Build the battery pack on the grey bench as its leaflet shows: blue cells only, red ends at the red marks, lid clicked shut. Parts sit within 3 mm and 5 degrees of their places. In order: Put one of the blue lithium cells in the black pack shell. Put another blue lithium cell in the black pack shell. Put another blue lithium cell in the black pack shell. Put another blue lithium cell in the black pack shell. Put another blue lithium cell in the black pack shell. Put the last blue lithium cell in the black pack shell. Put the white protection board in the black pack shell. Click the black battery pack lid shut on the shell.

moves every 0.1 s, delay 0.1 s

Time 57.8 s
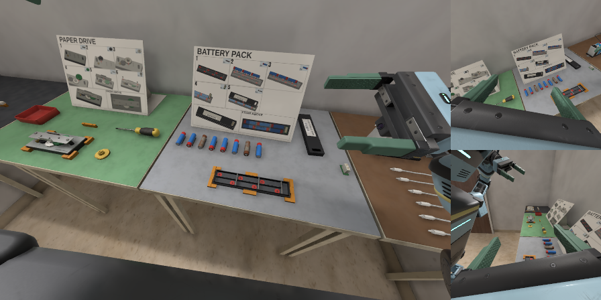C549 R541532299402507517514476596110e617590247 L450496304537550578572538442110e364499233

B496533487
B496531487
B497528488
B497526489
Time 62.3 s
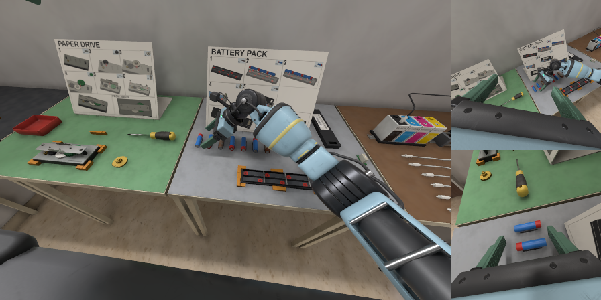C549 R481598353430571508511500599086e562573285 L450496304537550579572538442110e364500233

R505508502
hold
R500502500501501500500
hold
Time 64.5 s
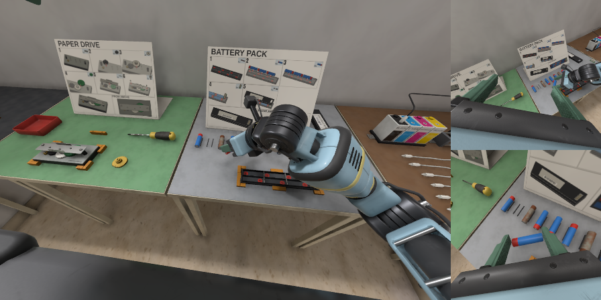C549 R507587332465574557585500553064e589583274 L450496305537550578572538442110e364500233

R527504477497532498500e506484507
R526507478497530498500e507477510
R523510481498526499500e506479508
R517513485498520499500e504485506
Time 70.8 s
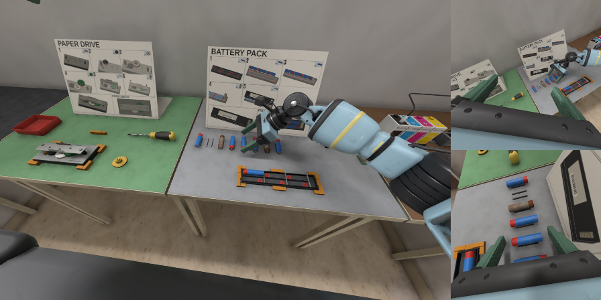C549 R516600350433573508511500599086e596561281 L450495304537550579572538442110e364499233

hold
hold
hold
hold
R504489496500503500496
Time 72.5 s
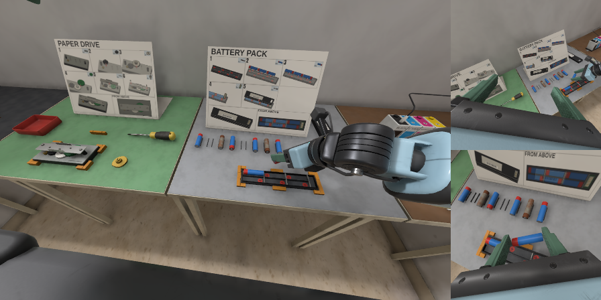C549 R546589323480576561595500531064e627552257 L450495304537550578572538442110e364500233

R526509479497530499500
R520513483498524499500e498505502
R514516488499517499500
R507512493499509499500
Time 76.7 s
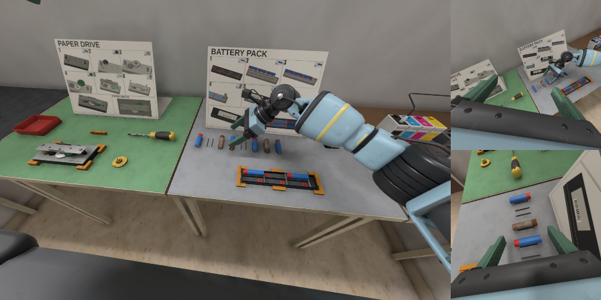C549 R505595351432573508512501599086e588560284 L450496304537550579572538442110e364499233

R499512499
R500513499
R500510499
R500506500
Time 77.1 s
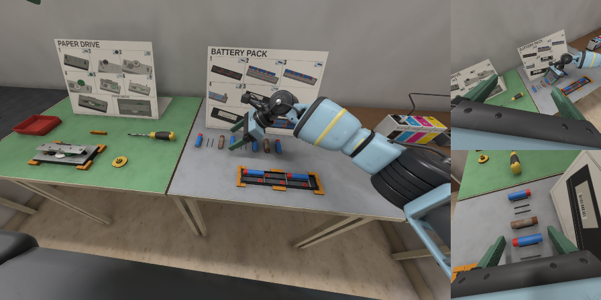C549 R505599351432573508512500599086e588562284 L450496304537550578572538442110e364499233

R500502500
hold
R500500500500500500475
hold
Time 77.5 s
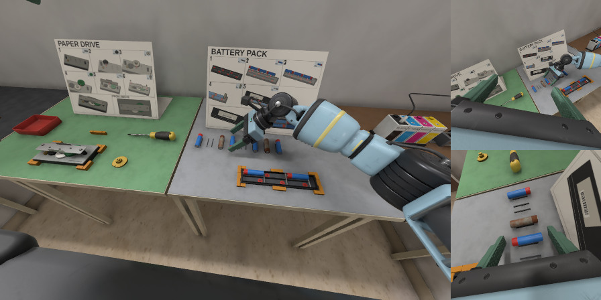C549 R505600351432573508512500599086e588562284 L450496304537550579572538442110e364500233

R500500500
hold
hold
R500500500500500500496
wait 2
R504489496500503500500
R509479492500508499500
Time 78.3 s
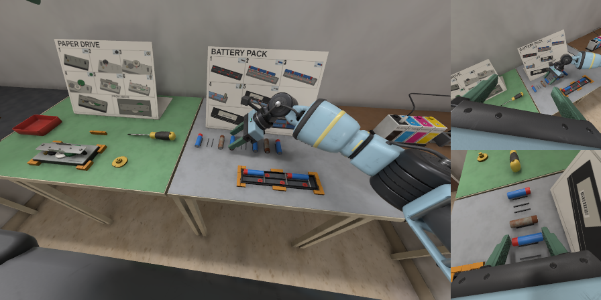C549 R505600351432573508512500599064e588562284 L450496304537550579572538442110e364499233

R516476486500516499500
R520481479499524499500
R522486477499527499500
R521491477498528499500e532488481
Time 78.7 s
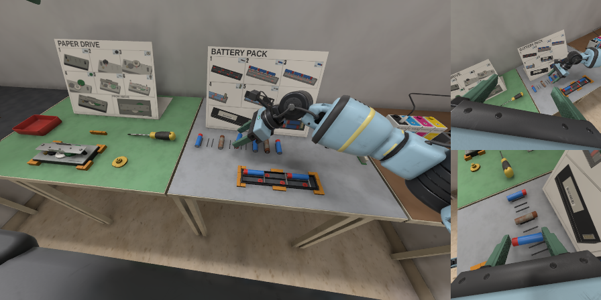C549 R511592345437574524535499594064e602556278 L450496304537550578572538442110e364500233

R521494478498529499500e525494483
R522496478498530499500
R523498478498531499500
R523499478498532499500
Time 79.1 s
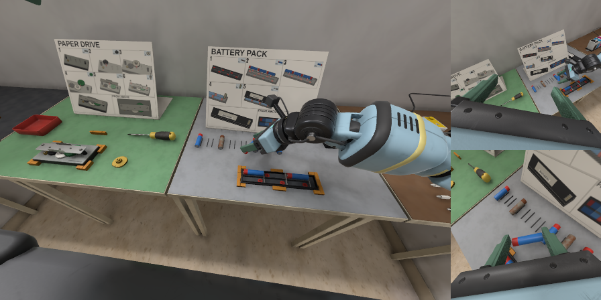C549 R521589336453575547571500571064e614553271 L450496305537550578572538442110e364500233

R524501477498533499500
R524503477498533499500
R524506478498532499500e494503504
R523509479497531499500e492504506
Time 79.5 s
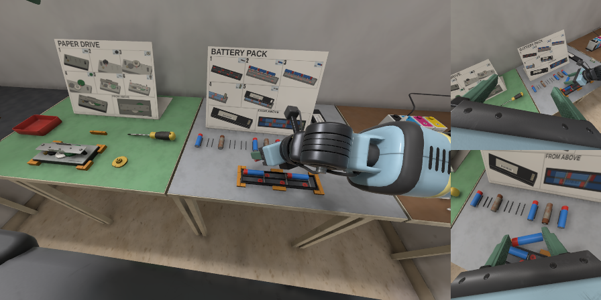C549 R530589327477576561593500536064e616554269 L450496304537550578572538442110e364500233

R519512482498527499500e490507507
R514515486498519499500
R509514491498512499500
hold
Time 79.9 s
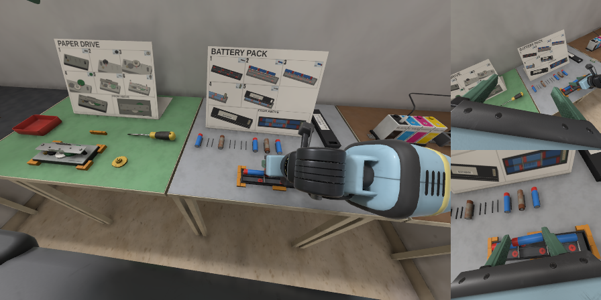C549 R540593318505577564600501492064e613557270 L450495304537550578572538442110e364499233

hold
R500500500
hold
R500501500
R500503500
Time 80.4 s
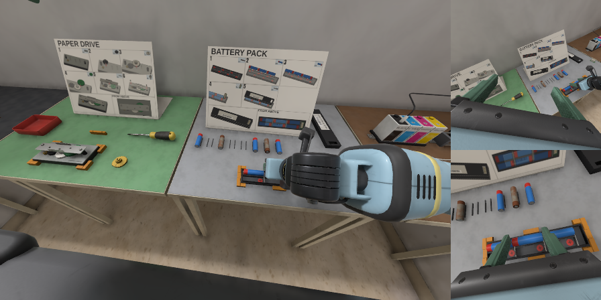C549 R540595317508578562599500487064e612558271 L450495304537550579572538442110e364499233

R500505500
R500505500
R500505500500501499500
R500505500
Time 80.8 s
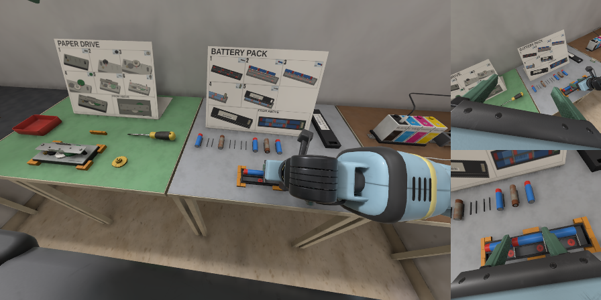C549 R540597317508578562599500487064e612559270 L450495304537550579572538442110e364499233

R500505500500500500510
R500503500500500500507
R500501500500500500500
hold
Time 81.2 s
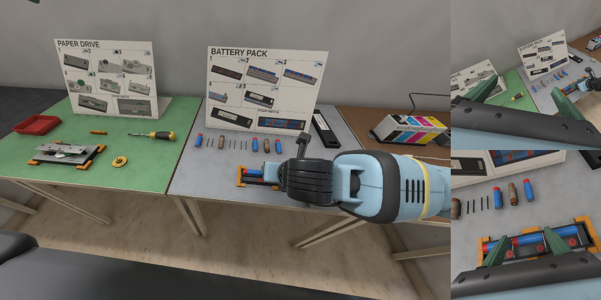C549 R540599317509578562599499487071e612560271 L450495304537550579572538442110e364499233

hold
hold
R493490504500497500500
R483481510501492500515
R468479518501483500500
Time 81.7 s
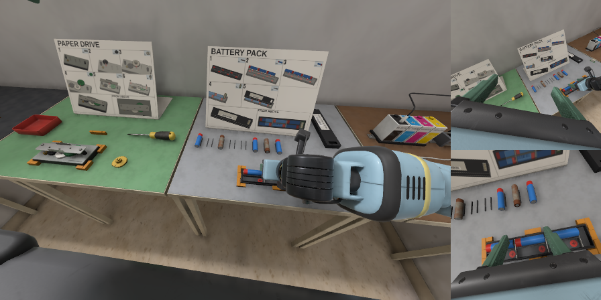C549 R538596318507577563599500490071e611559271 L450495304537550579572538442110e364499233

R456482525502474501500e487487512
R450487528502469501500e486489512
R450491528502467501500e485493511
R451495527503467502500e484496510
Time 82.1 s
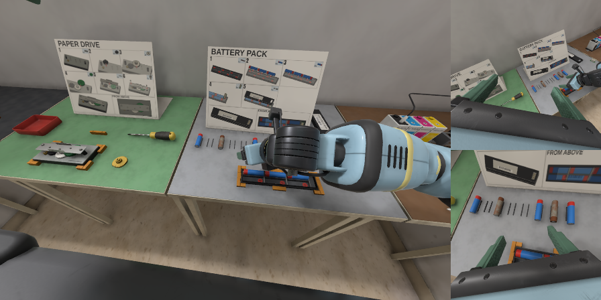C549 R522590327486576563597499522086e605554277 L450495304537550579572538442110e364499233

R452496527503467503500
R452499526502466503500
R453501525502466503500
R457502524502469502500e468496514
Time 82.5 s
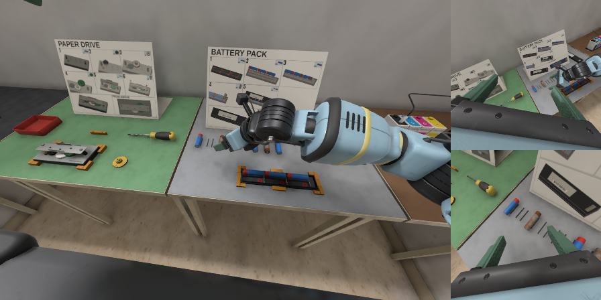C549 R501589339456575550575500566086e597553282 L450496305537550579572538442110e364500233

R462503522502473502500e465500513
R465504521502475503500e461508511
R468507519501476503500
R470508517501478502500
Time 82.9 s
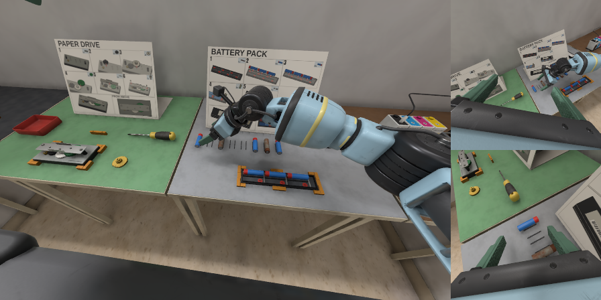C549 R483590350436572525536500593086e581554287 L450496305536550579572538442110e364499233

R475512513501482501500
R481514509501487501500
R490510505501493501500
R497504502
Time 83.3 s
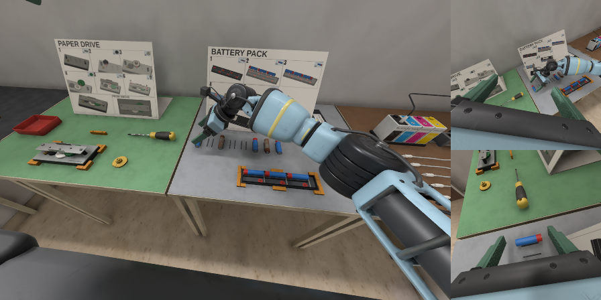C549 R473595354430571509513500599086e561558289 L450496305536550579573538442110e364499233

hold
hold
R500506500
R500512500
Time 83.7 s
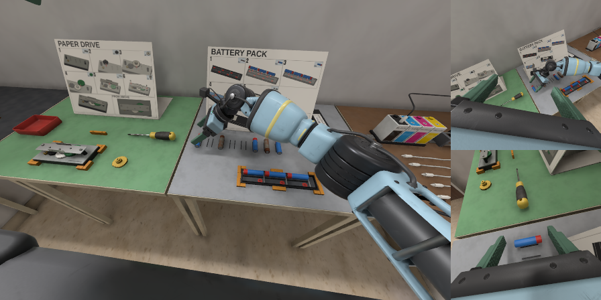C549 R472595355430571509512500599086e559559289 L450496305537550579572538442110e364500233

R500514500
R500510500
R500506499
hold
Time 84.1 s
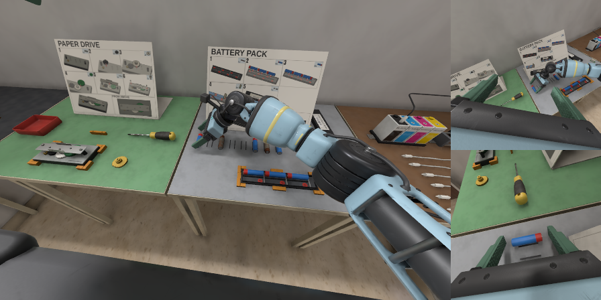C549 R472600355430571509512500599086e559561289 L450496305537550579572538442110e364500233

hold
R500500500499500500475
hold
hold
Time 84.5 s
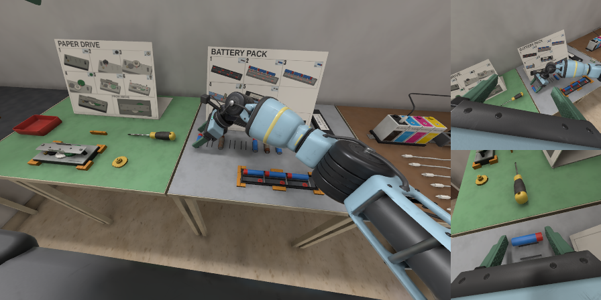C549 R472601354430571508512500599069e559562289 L450496305537550579572538442110e364500233

hold
hold
R500500500500500500496
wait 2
R505489496500502499500
R511479492500506499500
R518479487500512499500
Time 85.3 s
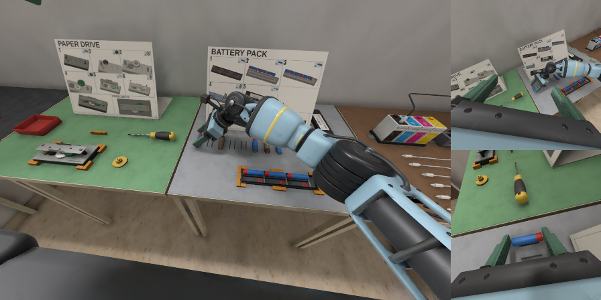C549 R473599354430571509513500599064e561561289 L450496305537550578572538442110e364500233

R521485482500517499500
R523488479499519499500
R524489478498521499500e539486493
R526492477498523499500e535490491
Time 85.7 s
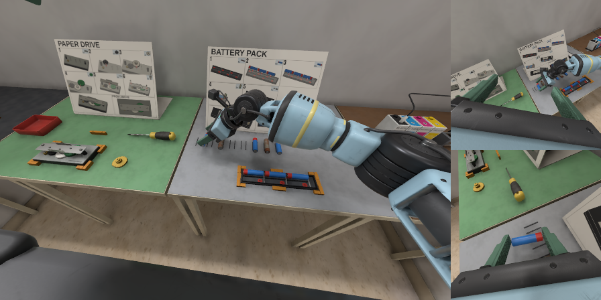C549 R482592347436572526536499593064e580555288 L450496305537550578572538442110e364500233

R527495476498525498500
R529496475498528498500
R531498474498530498500
R533498474498531498500
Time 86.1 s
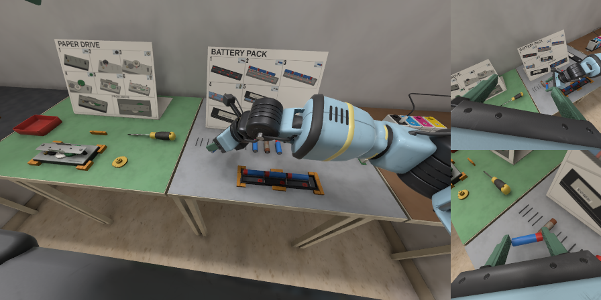C549 R494589337451574546568500573064e593551284 L450496305537550578572538442110e364500233

R534500473498533498500
R534503472497534499500
R534505473497533499500e497501501
R533508474497531498500
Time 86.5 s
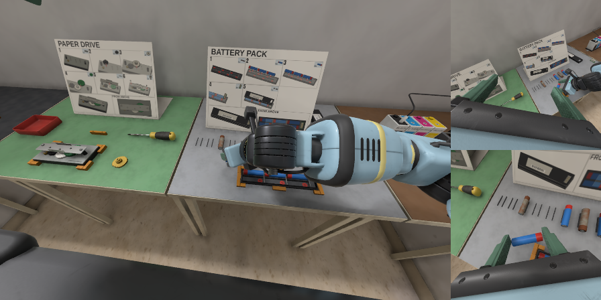C549 R508589325478575562594500534064e597552282 L450496305537550578572538442110e364500233

R530510476497528498500
R522514481498522499500
R514515488498515499500e495504502
R507510494499508499500e496498502
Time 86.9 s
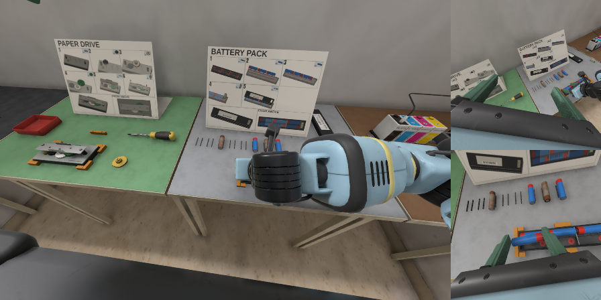C549 R520592316501577564600501497064e596554282 L450495304537550579572538442110e364499233

R502503498
R500501499
hold
hold
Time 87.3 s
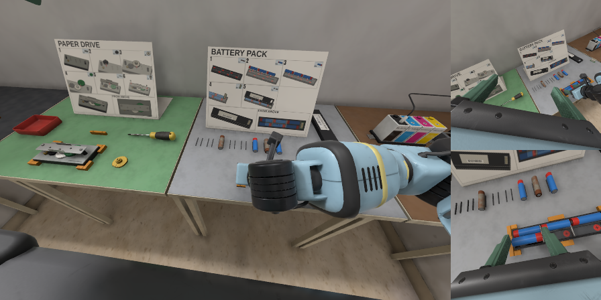C549 R523595314508577563599500487064e595554282 L450496305537550579572538442110e364500233

hold
R500501500499500500500
R500504499
R499505499
R499505499
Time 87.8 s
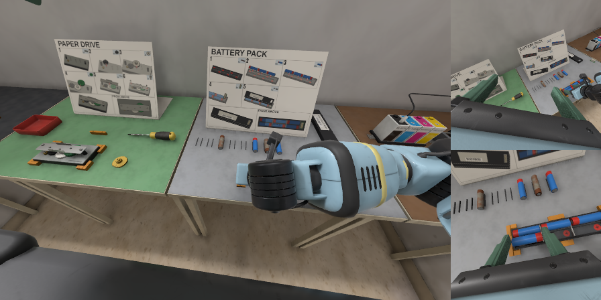C549 R523596313508578562599500487064e595555282 L450496305537550579572538442110e364500233

R500505500
R500506500
R500505500
R500505500500500500510
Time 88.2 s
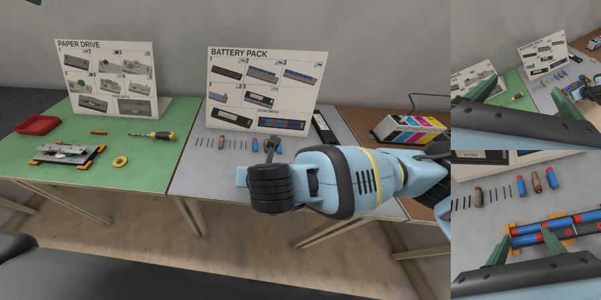C549 R523598313508578562599500487064e595556282 L450496305537550579572538442110e364500233

R500504500500500500507
hold
hold
hold
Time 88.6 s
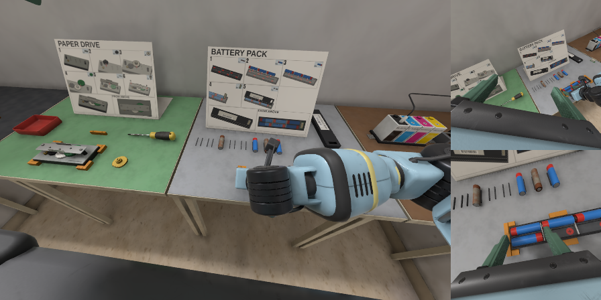C549 R522600313508578562599500487071e595557282 L450496305537550579572538442110e364500233

hold
R503489504500496500500
R507479510500491500515
R513477517500482500500
R517482521501473501500
